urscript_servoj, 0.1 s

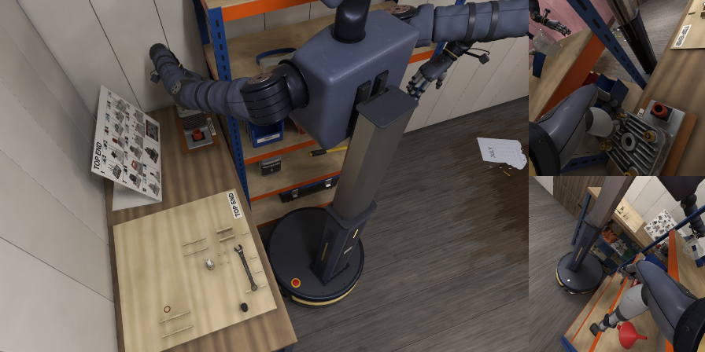R joints 72 143 -118 115 124 -70 -132, 19 -467 242, 0 0 -100, 13 99 0, 96, tips 15 -12 123, 21 106 124, 4 106 125, -13 107 122, -28 104 102. L joints 62 19 -52 36 81 -106 -128, 573 227 187, 1 0 -100, 77 64 1, 4, tips 16 -36 124, 23 -58 125, 6 -52 124, -10 -42 56, -22 -42 51. Torso joints 931. Base. Camera -420 559 1135, 47 -30 -83, -58 -81 -4
servoj([1.2560, 2.4937, -2.0557, 2.0134, 2.1569, -1.2169, -2.3018]) # right
rq_move(0) # right
set_thumb([0.015, -0.012, 0.123]) # right
set_index([0.021, 0.106, 0.124]) # right
set_middle([0.004, 0.106, 0.125]) # right
set_ring([-0.013, 0.107, 0.122]) # right
set_little([-0.028, 0.104, 0.102]) # right
servoj([1.0786, 0.3362, -0.9145, 0.6257, 1.4197, -1.8582, -2.2342]) # left
rq_move(244) # left
set_thumb([0.016, -0.036, 0.124]) # left
set_index([0.023, -0.058, 0.125]) # left
set_middle([0.006, -0.052, 0.124]) # left
set_ring([-0.010, -0.042, 0.056]) # left
set_little([-0.022, -0.042, 0.051]) # left
set_torso([0.931])
set_base([0.000, 0.000, 0.0000])

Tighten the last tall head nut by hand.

servoj([1.2583, 2.4914, -2.0577, 2.0062, 2.1590, -1.2203, -2.3061]) # right
servoj([1.0757, 0.3332, -0.9178, 0.6367, 1.4184, -1.8582, -2.2230]) # left
rq_move(255) # left
set_thumb([0.015, -0.052, 0.119]) # left
set_index([0.022, -0.049, 0.122]) # left
set_middle([0.006, -0.053, 0.125]) # left
set_ring([-0.011, -0.042, 0.056]) # left
set_little([-0.021, -0.042, 0.051]) # left
set_base([0.000, 0.000, -0.0004])
